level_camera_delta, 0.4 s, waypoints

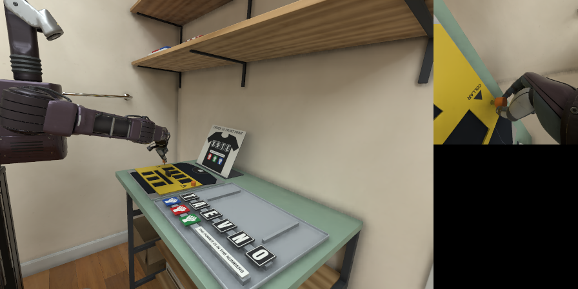R -273 338 1105, 33 91 23, -58 0 81, 8, tips 12 25 104, 13 53 105, 6 38 52, -9 36 47, -18 35 43. Camera 1186, 1 21 98, 100 -6 0

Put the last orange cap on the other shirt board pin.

R501509500500500500492t501510497i501490497m500500500r501499501l501499500
